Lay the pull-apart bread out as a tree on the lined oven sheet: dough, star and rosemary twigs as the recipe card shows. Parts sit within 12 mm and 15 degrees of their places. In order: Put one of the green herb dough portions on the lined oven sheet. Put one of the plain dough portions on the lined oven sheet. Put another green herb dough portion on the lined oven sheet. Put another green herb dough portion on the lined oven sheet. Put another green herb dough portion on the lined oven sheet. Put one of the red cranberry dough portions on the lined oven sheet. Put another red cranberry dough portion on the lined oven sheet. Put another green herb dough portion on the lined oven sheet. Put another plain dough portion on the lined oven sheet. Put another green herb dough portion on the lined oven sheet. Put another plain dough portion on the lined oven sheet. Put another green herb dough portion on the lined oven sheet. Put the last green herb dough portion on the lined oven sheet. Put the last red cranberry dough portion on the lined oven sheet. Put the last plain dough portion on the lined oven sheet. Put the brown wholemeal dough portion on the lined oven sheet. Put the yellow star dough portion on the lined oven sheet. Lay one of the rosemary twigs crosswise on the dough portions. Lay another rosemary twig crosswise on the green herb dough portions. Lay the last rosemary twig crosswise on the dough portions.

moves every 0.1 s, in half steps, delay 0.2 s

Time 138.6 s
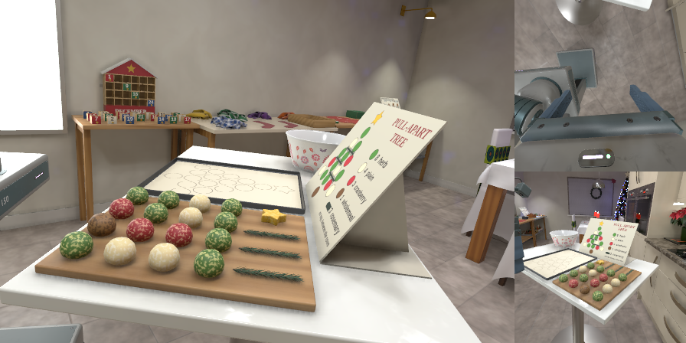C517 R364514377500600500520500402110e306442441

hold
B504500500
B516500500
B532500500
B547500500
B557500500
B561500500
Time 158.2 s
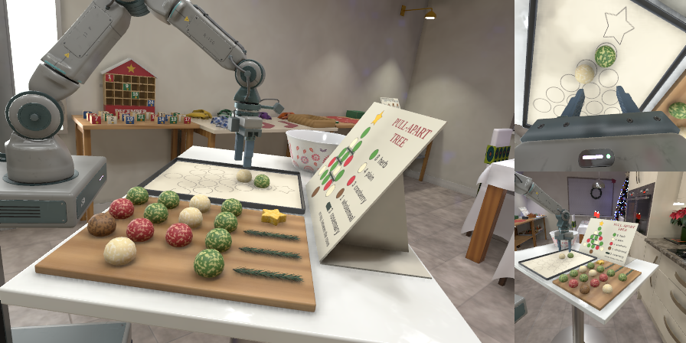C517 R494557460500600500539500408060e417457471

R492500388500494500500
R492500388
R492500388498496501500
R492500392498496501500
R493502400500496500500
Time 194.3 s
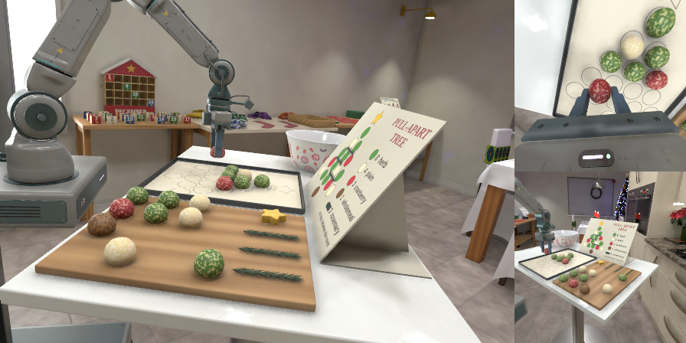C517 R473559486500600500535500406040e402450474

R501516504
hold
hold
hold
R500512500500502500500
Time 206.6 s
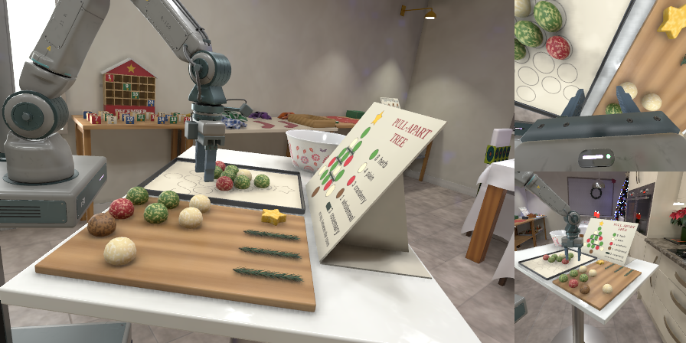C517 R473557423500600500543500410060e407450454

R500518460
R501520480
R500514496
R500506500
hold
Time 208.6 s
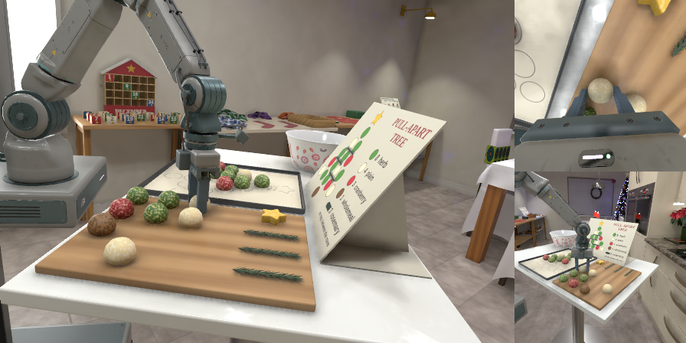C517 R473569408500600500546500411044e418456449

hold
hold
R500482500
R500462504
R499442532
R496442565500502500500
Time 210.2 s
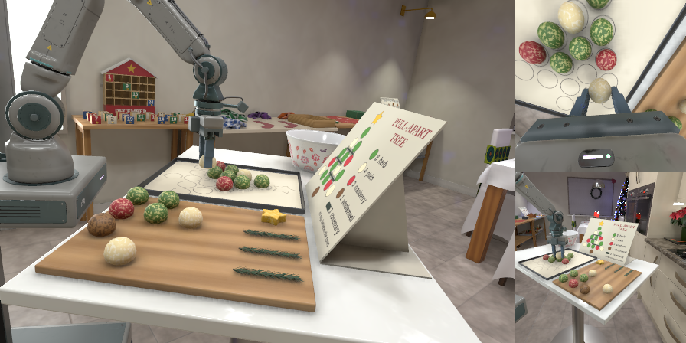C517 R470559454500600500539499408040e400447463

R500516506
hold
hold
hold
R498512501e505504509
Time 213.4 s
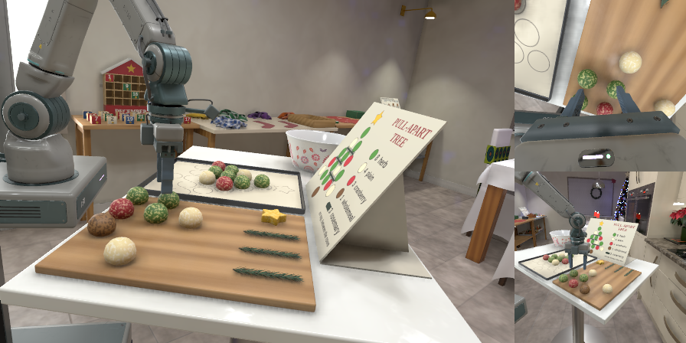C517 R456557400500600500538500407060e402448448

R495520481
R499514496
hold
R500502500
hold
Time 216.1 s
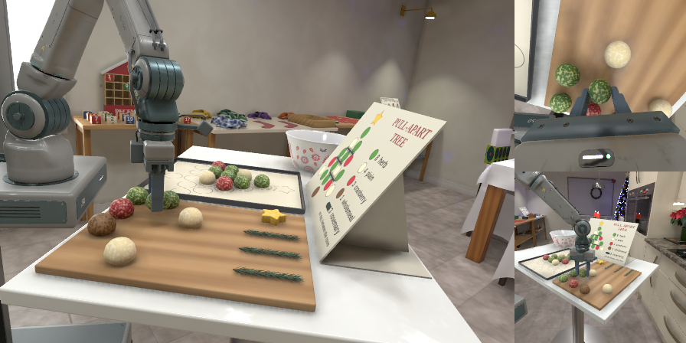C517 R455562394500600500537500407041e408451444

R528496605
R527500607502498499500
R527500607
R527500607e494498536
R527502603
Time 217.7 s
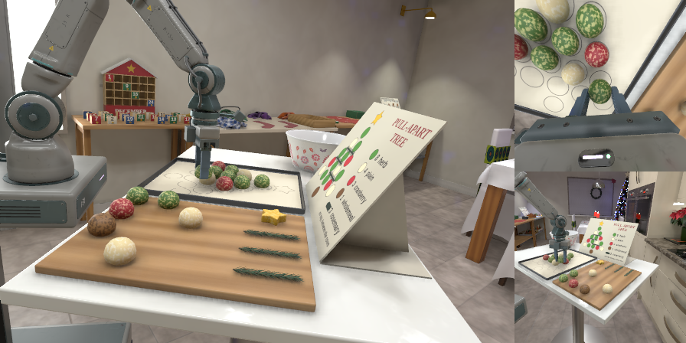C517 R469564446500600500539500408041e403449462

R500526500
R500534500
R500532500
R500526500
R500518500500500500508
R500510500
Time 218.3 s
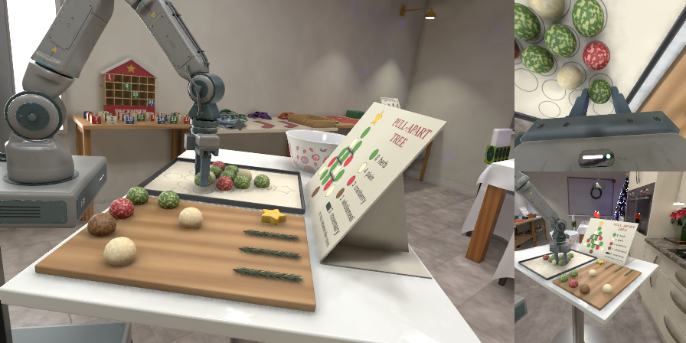C517 R469569446500600500539500408041e407451463

hold
hold
hold
hold
R500482500
R501462497
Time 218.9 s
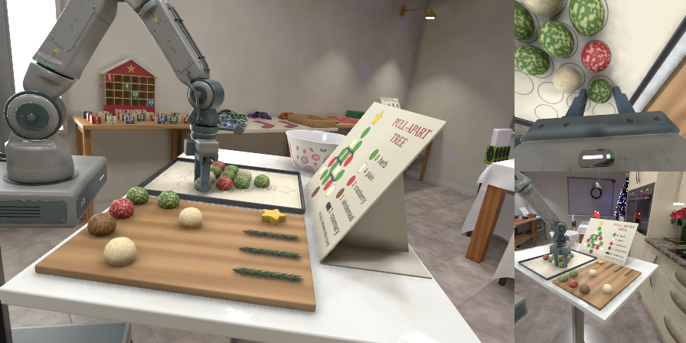C517 R469572446500600500539500408049e409452463

R501436485
R502426465500502500511
R503444433
R505472404
R506492389e524508474
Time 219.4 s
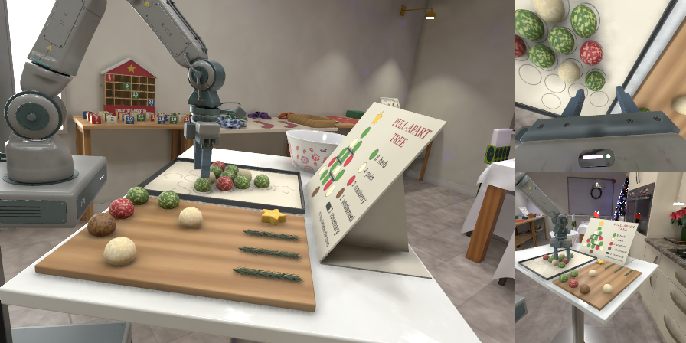C517 R469559441500600500539500408060e402448461

R504498385e531512474
R504500385e536516470
R504502385500502500500
R506502389
R505502398
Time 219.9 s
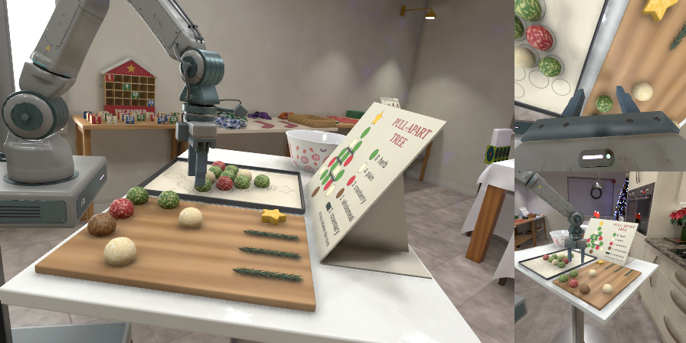C517 R470557414500600500538500408060e407450453

R504506413
R502512431
R502518459
R501520480
R500514496
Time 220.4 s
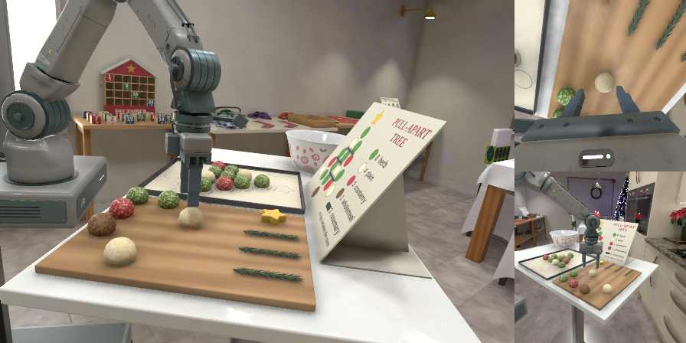C517 R471559391500600501538501407060e416455444

hold
hold
hold
hold
R500512500
R500522500
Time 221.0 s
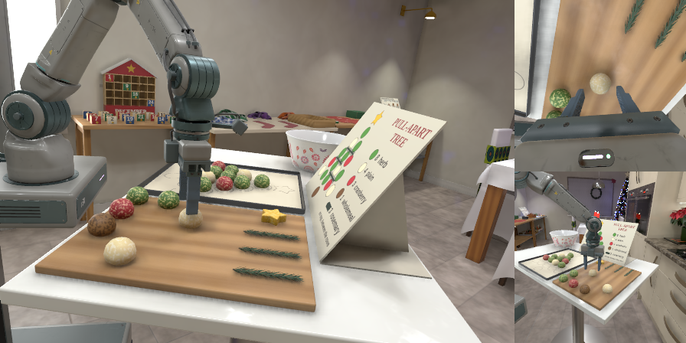C517 R471561390500600500538500407060e418456442

R500532500
R500534500
R500530500
R500520500
hold
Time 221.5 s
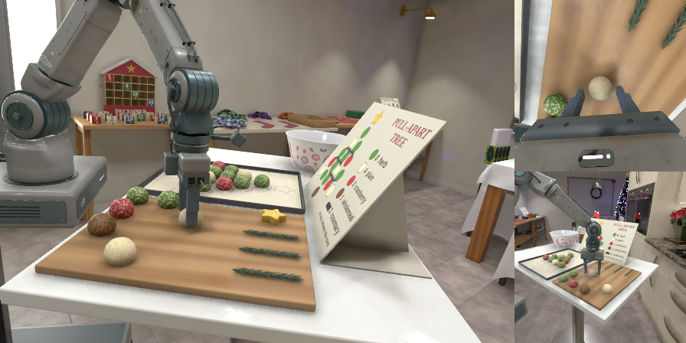C517 R471568390500600500538500407060e420458441

hold
R500500500
R500502500500502500480
hold
hold
hold
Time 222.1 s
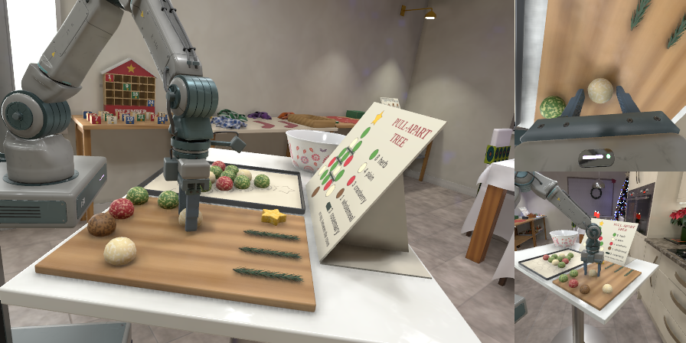C517 R471570390500600500537500407052e422459441

hold
hold
R500482500
R500462504
R498444529
R494440560e456468542
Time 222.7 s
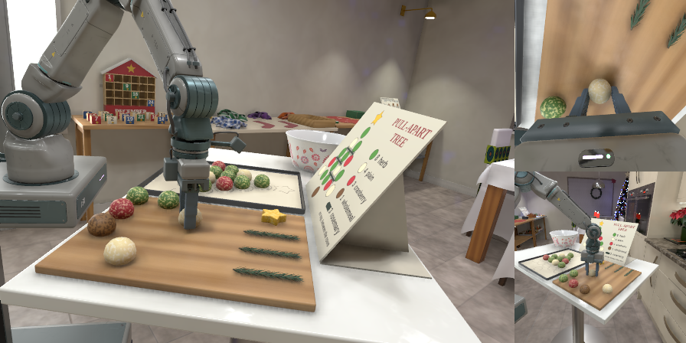C517 R471569390500600500537500407040e421459441

R493458590
R491480608
R489496615
R489498615
R488498617
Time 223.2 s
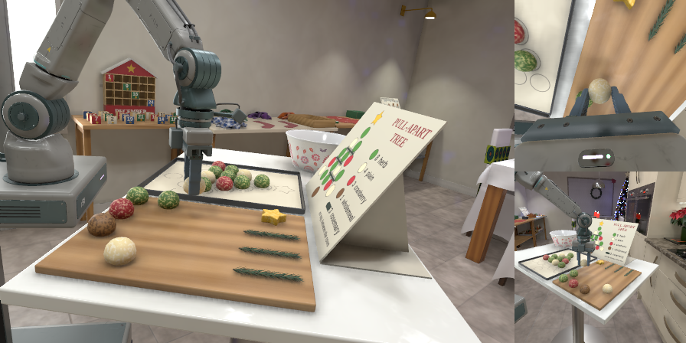C517 R470558406500600500537500407040e411451450

R490500617500498500500
R487500616
R489500615500500500500
R488500617
R490498617
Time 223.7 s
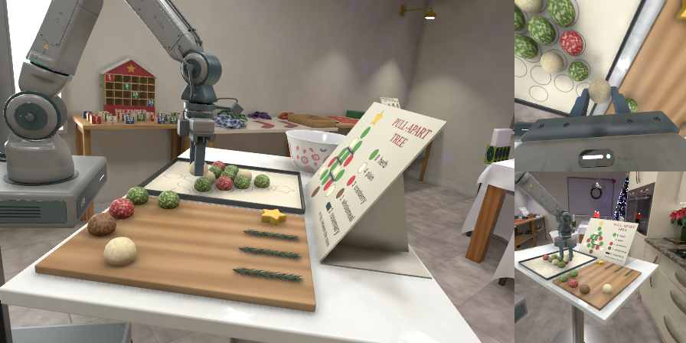C517 R467558436500600500538500407040e400447458

R488500617
R489500615
R489500615
R489500615e491504538
R489502613
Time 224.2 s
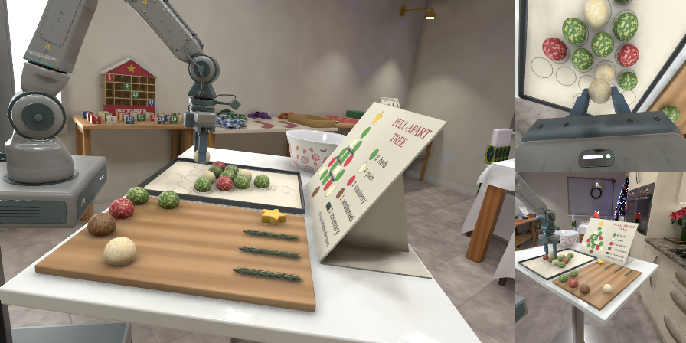C517 R464558465500600500537500407040e395446465

R489504609
R492512588
R495522566
R497528537
R498526518
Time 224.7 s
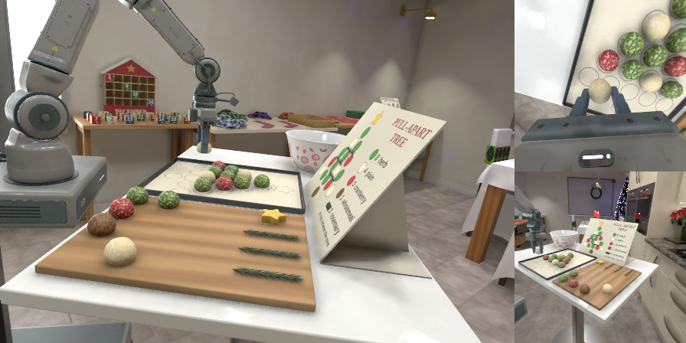C517 R462559492500600500537500407040e394448475

hold
R500504500
hold
hold
R499514498
R499528498
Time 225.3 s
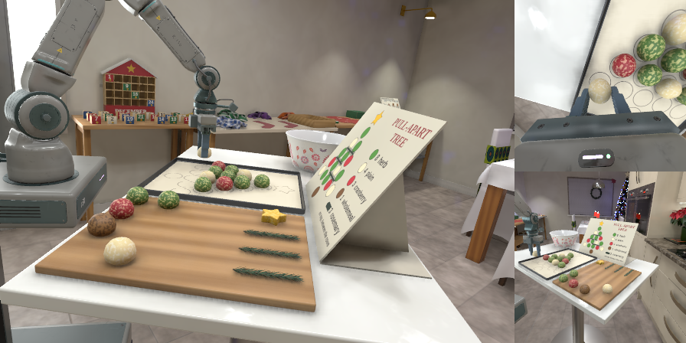C517 R462564498500600500537500407040e396450478

R499536498
R500534500
R499526498
R499520498500500500508
hold
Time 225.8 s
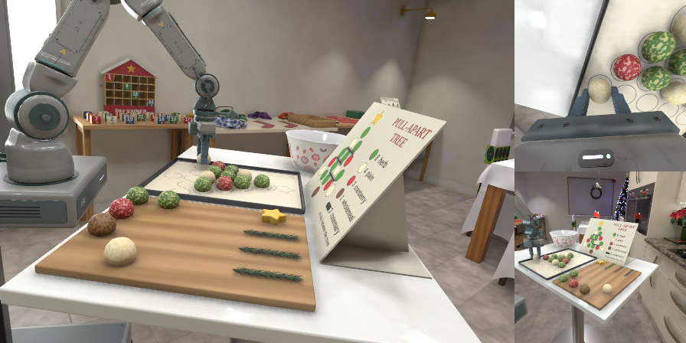C517 R461570497500600500537500407040e399452480

hold
R500500500
hold
hold
R500482500
R499462498
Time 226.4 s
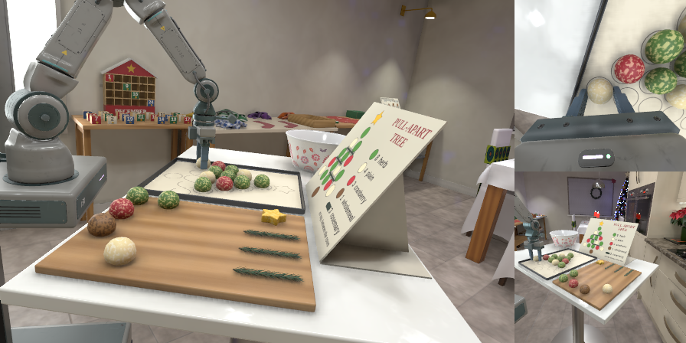C517 R461573497500600500537500407048e401452481

R498436488
R493426470500500500512
R485440437
R475468409
R473490393
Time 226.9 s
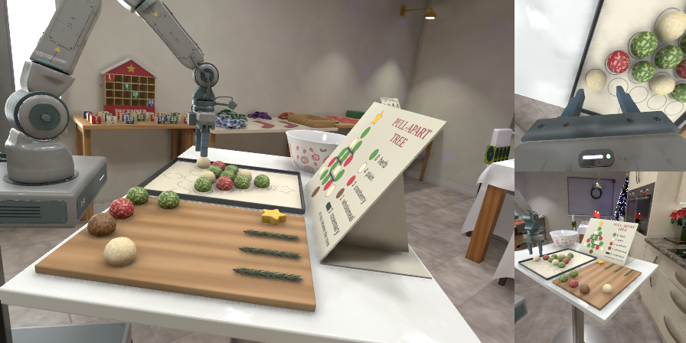C517 R461560494500600500538500407060e395448476

R472498391
R472500391
R472500391
R472500391
R472500391
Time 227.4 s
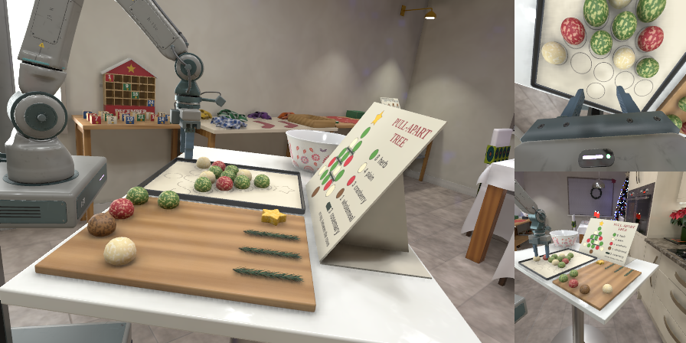C517 R453558467500600500538500407060e387443462

R472500391
R472500391
R472500391
R472500391
R474500395
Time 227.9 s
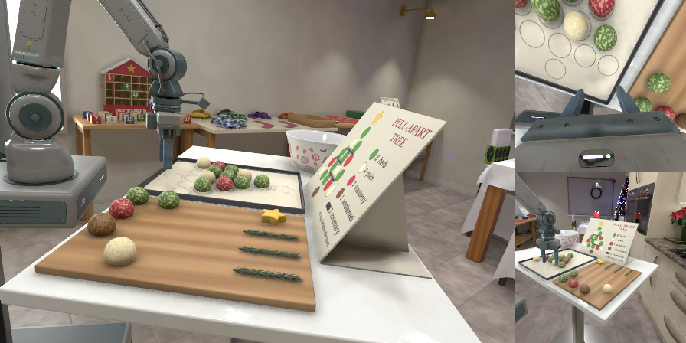C517 R446558439500600500538500407060e381442453

R474502401
R479506416
R484512433e529504502
R490518461
R496520482
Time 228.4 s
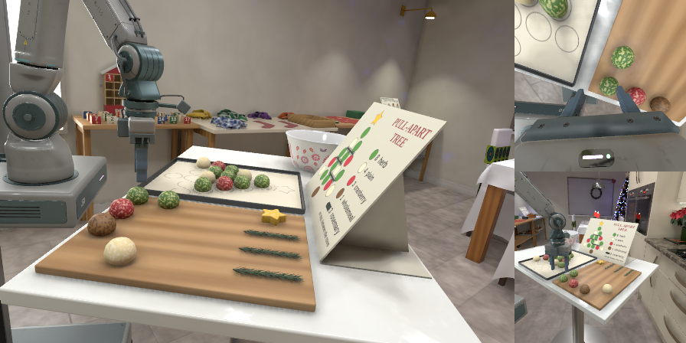C517 R440558415500600501538500407060e382442449

R498514494
hold
hold
R500500500
hold
R502506499500498500500
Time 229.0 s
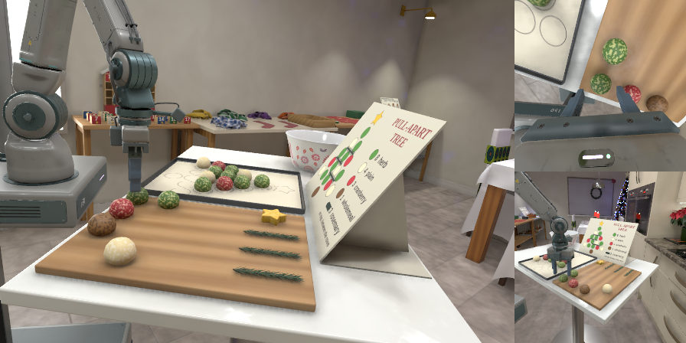C517 R439562411500600500538500407060e388443450

R501516497500492500500
R501526497500488500500
R502534499500488500500
R502532499500492500500
R500524500
R500514500
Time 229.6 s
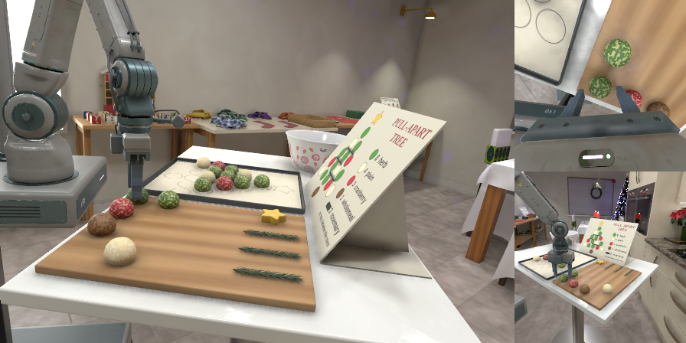C517 R439566411500600500543500410060e393444450

hold
hold
hold
R500500500500500500480
hold
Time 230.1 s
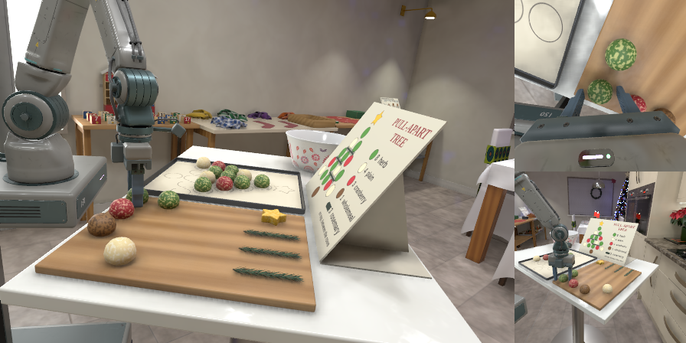C517 R439570411500600500545500411060e396445450

hold
hold
hold
hold
R500482500
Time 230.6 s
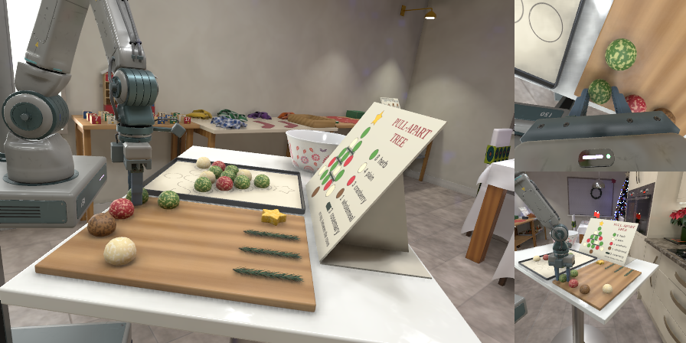C517 R439570411500600500545500411041e396445450

R502462506
R509444529
R518440560
R526458588500502500500
R531482606
R534498613500504500500
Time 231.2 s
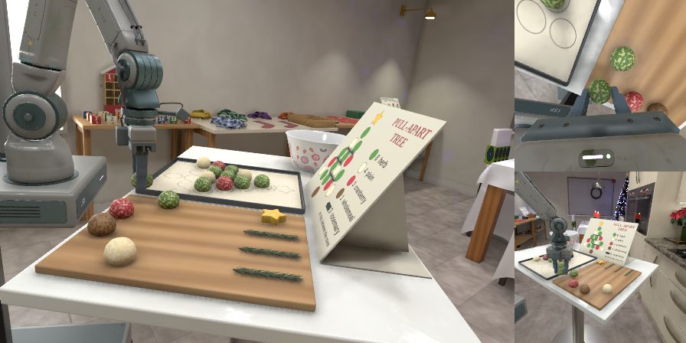C517 R441560416500600500545500411041e386442450

R534500615
R532500616500504500500
R532500616502504499500
R534500615502504499500
R532500614
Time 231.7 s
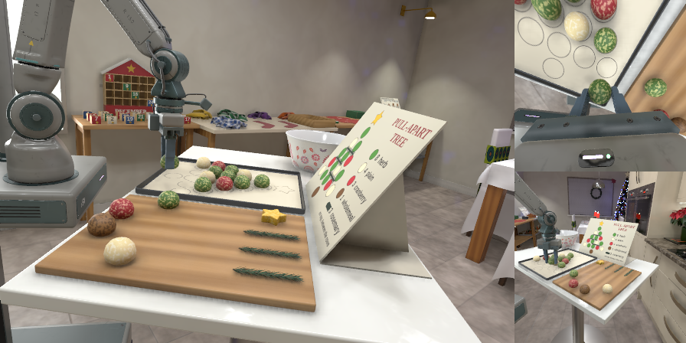C517 R449558444500600499542499409041e384442455

R533500612502502499500
R531502606502504499500e526514552
R526512588e528516552
R520520571
R513526542
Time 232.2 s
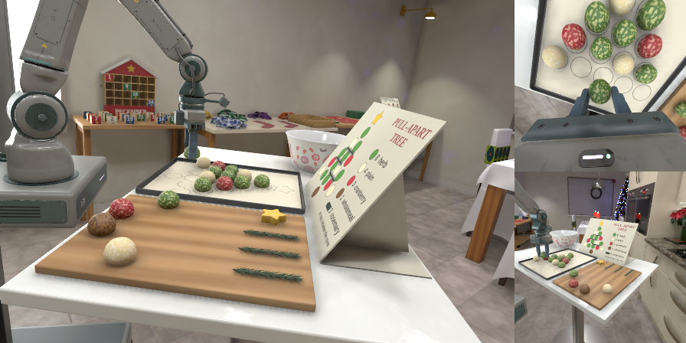C517 R458558473500600500539500408041e390444466

R507524519
R501516504
R499506498500500500500
R499500498
hold
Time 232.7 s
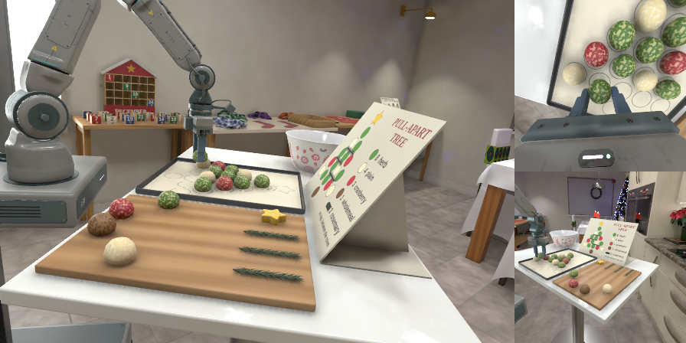C517 R461564483500600500539500408041e395448473

hold
R499512498
R497524499
R497534499
R500534500
R500528500
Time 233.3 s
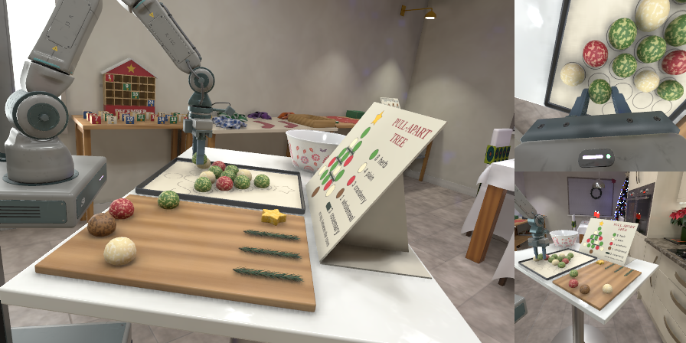C517 R460566483500600500539500408041e396448474

R500518500500500500508
R500508500
hold
R500500500
hold
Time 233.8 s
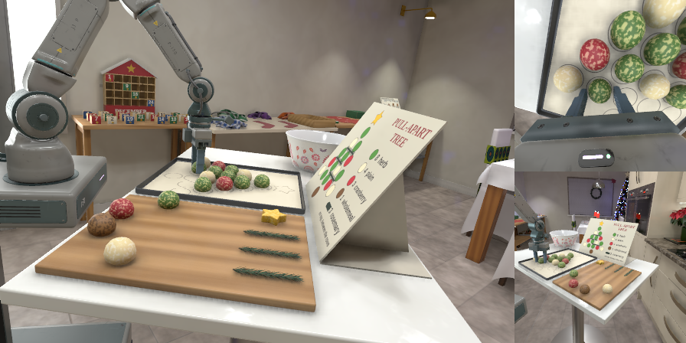C517 R460572483500600500539500408049e400450476

hold
R500480500
R500460496
R499436479
R497428456500500500511
R496444425
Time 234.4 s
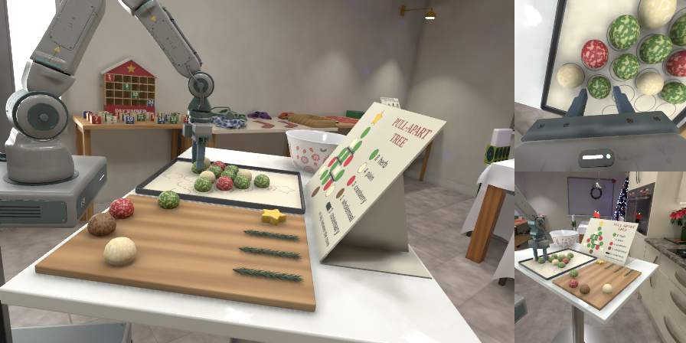C517 R460567482500600500539500408049e397449475

R495474395500502500500
R494494381
R493500379
R492500381
R492500381
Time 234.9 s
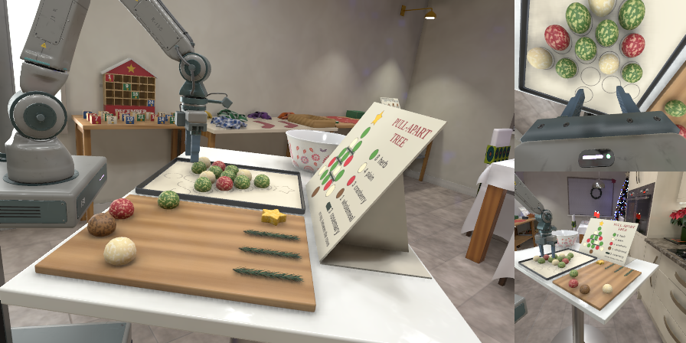C517 R459558459500600500538500408060e390444463

R493500379
R493500379498502501500
R493500383e527508486
R493502389
R494506404
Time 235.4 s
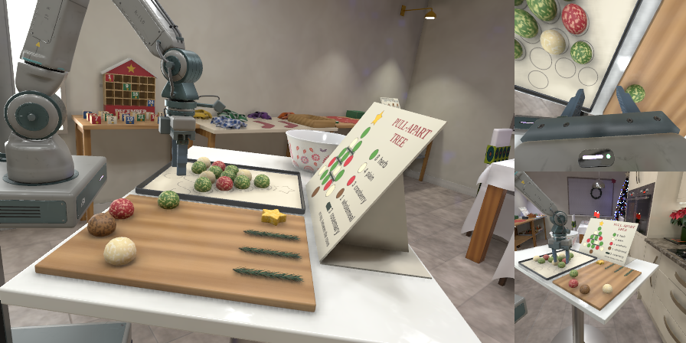C517 R457558429500600500537500407060e393444456

R497512422
R497518452
R498520477
R500514494
R500506500
